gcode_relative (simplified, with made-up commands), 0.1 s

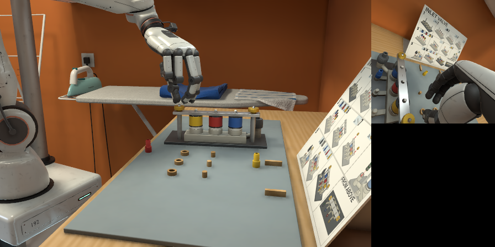R 404 283 153, 10 -8 -99, 96 -27 12, 23, tips 21 45 177, 34 88 178, 9 89 178, -14 57 94, -30 55 84. Base. Camera 872 -500 320, -49 83 -26, 86 50 -1

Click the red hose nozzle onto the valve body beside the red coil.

G91 G1 X-13.0 Y-18.7 Z-0.7 A0.2 B0.0 C-3.5 S22.7
